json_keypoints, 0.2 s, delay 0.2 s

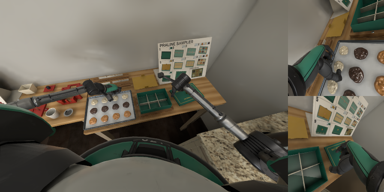R 470 -136 108, 0 0 -100, 91 -41 0, 37, tips 15 11 124, 15 82 125, 6 43 74, -10 40 66, -22 39 60. L 426 262 36, -1 0 -100, -91 42 1, 35, tips 15 -13 111, 15 -81 112, 6 -44 74, -10 -40 66, -21 -39 59. Base. Head 8 56. Camera 73 10 609, 55 8 -83, 14 -99 0
{"right": {"points": [470.7, -136.2, 228.1, 444.3, -124.1, 108.2, 496.6, -147.9, 108.1], "thumb": [15.2, 10.5, 124.4], "index": [15.2, 82.3, 125.0], "middle": [6.4, 43.5, 74.5], "ring": [-9.9, 40.3, 66.1], "little": [-21.6, 39.0, 59.8]}, "left": {"points": [426.5, 262.3, 156.2, 400.6, 273.7, 36.4, 450.5, 250.8, 36.1], "thumb": [15.3, -12.5, 111.4], "index": [15.1, -81.1, 112.0], "middle": [6.1, -43.6, 74.5], "ring": [-9.9, -40.1, 66.0], "little": [-21.4, -39.3, 59.3]}, "base": [0.0, 0.0, 0.000], "head": [0.139, 0.971]}

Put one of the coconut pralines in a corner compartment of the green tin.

{"right": {"points": [470.8, -136.0, 228.2, 444.4, -123.9, 108.3, 496.7, -147.7, 108.2], "index": [15.2, 82.5, 125.0], "middle": [6.6, 43.4, 74.7], "ring": [-9.9, 40.9, 66.0], "little": [-21.3, 39.0, 60.1]}, "left": {"points": [426.9, 273.6, 134.1, 401.3, 284.8, 14.2, 450.8, 262.3, 13.9], "index": [15.6, -81.2, 112.8], "middle": [6.1, -43.5, 75.0], "ring": [-10.2, -40.2, 66.5], "little": [-21.1, -39.4, 59.2]}, "base": [0.1, -0.1, 0.000]}
